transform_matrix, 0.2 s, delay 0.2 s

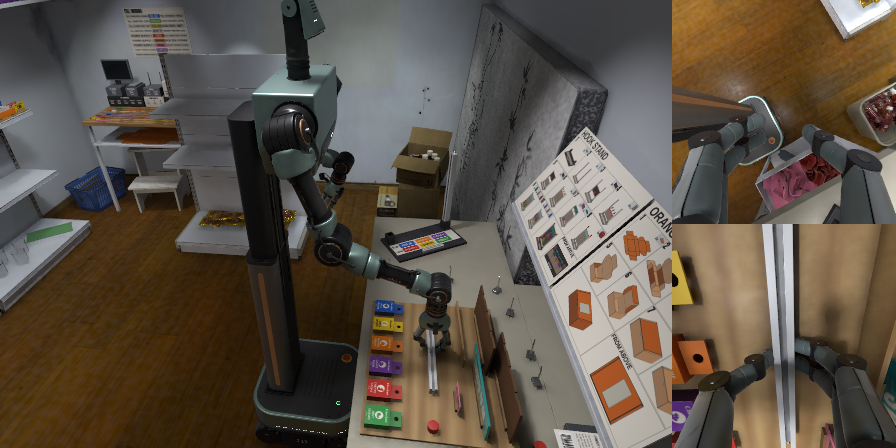R 477 -270 829, 0 0 -100, 100 4 0, 16, tips 0 -17 145, 12 16 146, -12 16 146. L 51 294 960, -34 14 -93, 51 86 -5, 40, tips 0 29 146, 12 -28 147, -12 -28 147. Base. Camera 376 -1206 1878, -16 82 -55, 98 17 -3
right matrix: -0.042 0.999 -0.001 0.477 0.999 0.042 0.004 -0.270 0.004 -0.001 -1.000 0.829; gripper: 0.016; thumb: 0.000 -0.017 0.145; index: 0.012 0.016 0.146; middle: -0.012 0.016 0.146
left matrix: -0.795 0.506 -0.336 0.051 0.488 0.861 0.142 0.294 0.361 -0.051 -0.931 0.960; gripper: 0.040; thumb: 0.000 0.029 0.146; index: 0.012 -0.028 0.147; middle: -0.012 -0.028 0.147
base: 0.000 0.000 0.000

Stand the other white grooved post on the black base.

right matrix: -0.042 0.999 -0.001 0.478 0.999 0.042 0.003 -0.270 0.003 -0.001 -1.000 0.840; gripper: 0.001; thumb: 0.000 0.010 0.131; index: 0.012 -0.005 0.136; middle: -0.012 -0.006 0.136
left matrix: -0.795 0.506 -0.335 0.051 0.488 0.861 0.142 0.294 0.360 -0.051 -0.931 0.960
